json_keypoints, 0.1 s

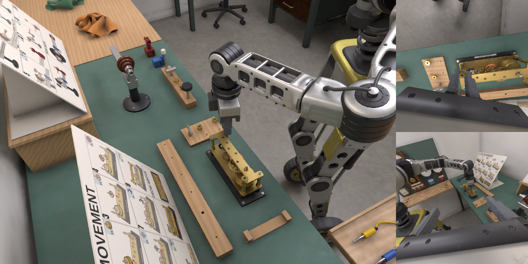R 411 -125 1195, -6 93 -35, 100 7 1, 110. L 446 254 943, -1 0 -100, -5 100 0, 14. Base. Camera 505 816 1536, 2 -68 -73, -100 4 -6
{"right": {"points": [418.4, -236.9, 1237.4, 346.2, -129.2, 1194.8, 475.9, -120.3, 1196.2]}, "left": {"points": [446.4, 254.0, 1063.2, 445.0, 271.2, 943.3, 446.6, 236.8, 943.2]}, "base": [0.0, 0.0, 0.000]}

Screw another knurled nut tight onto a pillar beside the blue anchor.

{"right": {"points": [418.3, -237.0, 1237.4, 346.2, -129.3, 1194.8, 475.9, -120.3, 1196.2]}, "left": {"points": [446.4, 253.6, 1063.3, 447.0, 263.7, 943.4, 444.7, 243.9, 943.3]}, "base": [-0.2, 0.0, 0.000]}
